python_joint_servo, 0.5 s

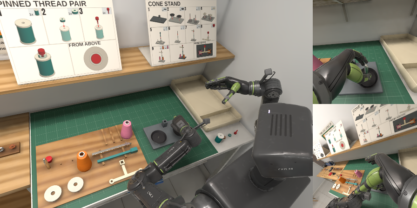R joints 33 52 22 138 90 -85 87, 357 -202 1183, 16 90 -42, 99 -17 0, 96, tips 15 -12 123, 21 106 124, 4 106 125, -13 107 122, -28 104 102. L joints 43 2 -70 107 -3 -81 94, 439 -171 891, 23 -54 -81, -97 -10 -21, 34, tips 15 -22 124, 23 -71 126, 6 -71 126, -10 -40 66, -21 -39 59. Torso joints 380. Base. Camera 43 415 1681, 53 -48 -70, -56 -81 14
right.servo_j([0.572, 0.900, 0.386, 2.406, 1.575, -1.489, 1.515])
right.gripper.move(0.096)
right.move_thumb(0.015, -0.012, 0.123)
right.move_index(0.021, 0.106, 0.124)
right.move_middle(0.004, 0.106, 0.125)
right.move_ring(-0.013, 0.107, 0.122)
right.move_little(-0.028, 0.104, 0.102)
left.servo_j([0.753, 0.028, -1.227, 1.866, -0.060, -1.405, 1.642])
left.gripper.move(0.034)
left.move_thumb(0.015, -0.022, 0.124)
left.move_index(0.023, -0.071, 0.126)
left.move_middle(0.006, -0.071, 0.126)
left.move_ring(-0.010, -0.040, 0.066)
left.move_little(-0.021, -0.039, 0.059)
torso.move(0.380)
base.move(0.000, 0.000, 0.000)

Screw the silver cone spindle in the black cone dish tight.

right.servo_j([0.572, 0.899, 0.385, 2.407, 1.573, -1.488, 1.514])
left.servo_j([0.643, -0.031, -1.259, 1.848, -0.334, -1.487, 1.980])
left.move_thumb(0.015, -0.022, 0.125)
left.move_middle(0.006, -0.072, 0.126)
left.move_ring(-0.010, -0.041, 0.065)
